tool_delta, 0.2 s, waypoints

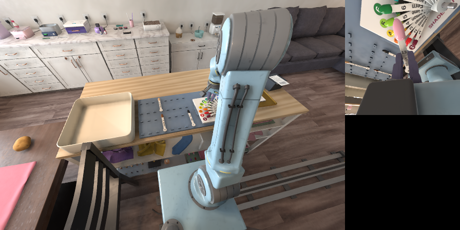R 211 466 493, -1 100 0, 82 0 -57, 11. Camera 608, 0 78 62, 100 0 0

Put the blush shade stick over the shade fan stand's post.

R575562497500500526489
